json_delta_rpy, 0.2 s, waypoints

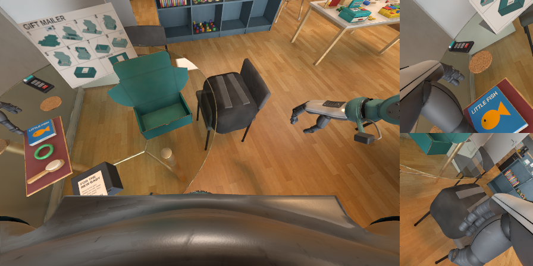R 400 -363 150, 0 0 -100, 82 57 0, 34, tips 15 18 125, 21 67 126, 4 67 125. L 441 731 110, 1 1 -100, -79 -61 -1, 96, tips 15 18 120, 21 -112 120, 4 -113 122. Base. Head 0 62. Camera 145 0 562, 47 0 -88, 0 -100 0

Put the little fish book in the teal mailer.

{"right": {"position": {"x": -0.1, "y": 0.2, "z": 0.2}, "grip": 0.27, "thumb": {"thumb_x": 0.5, "thumb_y": 7.6, "thumb_z": -0.5}, "index": {"index_x": 0.0, "index_y": -3.1, "index_z": -0.5}, "middle": {"middle_x": 0.0, "middle_y": -1.9, "middle_z": 0.0}}, "left": {"position": {"x": 0.1, "y": 0.0, "z": 0.0}, "thumb": {"thumb_x": 0.1, "thumb_y": 0.8, "thumb_z": -0.5}, "index": {"index_x": -0.1, "index_y": 0.3, "index_z": 0.1}, "middle": {"middle_x": 0.0, "middle_y": 0.3, "middle_z": -0.1}}, "base": {"forward": 0.1, "left": 0.0, "turn_left": 0.0}}
